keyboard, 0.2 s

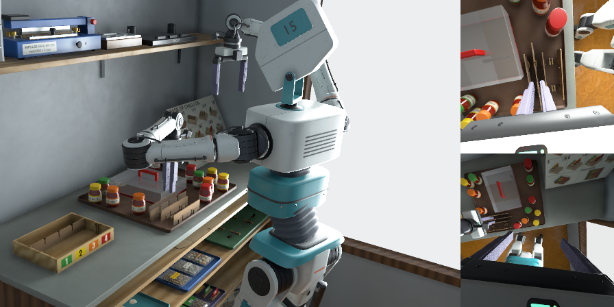R 24 401 1896, 0 100 0, 72 0 69, 128. L -169 732 1660, -1 100 0, 88 0 -48, 16. Base. Camera 1679, 3 33 94, 100 -8 0

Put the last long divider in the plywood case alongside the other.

L> d1 f13 w1
